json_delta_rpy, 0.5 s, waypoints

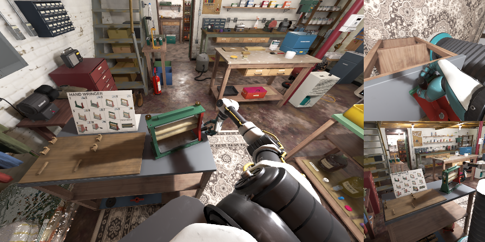R 427 -515 47, 67 47 -58, -70 13 -70, 34, tips 15 22 124, 24 72 125, 6 71 125, -10 40 66, -21 39 60. Base. Head -35 43. Camera 77 -53 674, 57 -41 -71, -57 -82 2

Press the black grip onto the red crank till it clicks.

{"arm": {"position": {"x": 0.1, "y": -0.1, "z": -0.4}, "grip": 0.19, "thumb": {"thumb_x": 0.0, "thumb_y": 7.2, "thumb_z": 0.1}, "index": {"index_x": -0.9, "index_y": -8.4, "index_z": 0.2}, "middle": {"middle_x": 0.0, "middle_y": -6.1, "middle_z": 0.1}, "ring": {"ring_x": 0.0, "ring_y": 0.0, "ring_z": 0.2}, "little": {"little_x": 0.2, "little_y": 0.0, "little_z": 0.0}}, "base": {"forward": 0.1, "left": 0.3, "turn_left": 0.0}, "head": {"pan": 0.8, "tilt": 0.2}}
